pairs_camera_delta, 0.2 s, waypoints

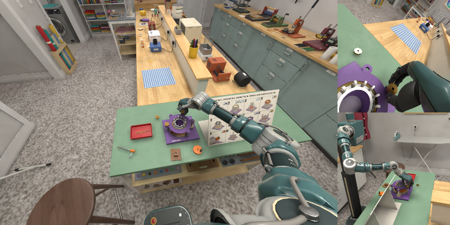R 93 -3 816, -2 63 78, -42 -71 57, 19, tips 15 31 124, 23 64 125, 7 66 125, -10 43 56, -22 42 51. Base. Head -10 50. Camera 729, 0 -64 -77

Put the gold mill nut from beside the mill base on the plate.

position x=+0 y=+1 z=+0 grip=-15 thumb thumb_x=+2 thumb_y=+23 thumb_z=-9 index index_x=-2 index_y=-11 index_z=-4 middle middle_x=+0 middle_y=-12 middle_z=-5 ring ring_x=+0 ring_y=+0 ring_z=+0 little little_x=+1 little_y=+0 little_z=+0 | base forward=+0 left=+0 turn_left=+0.0 | head pan=+0.1 tilt=+0.0
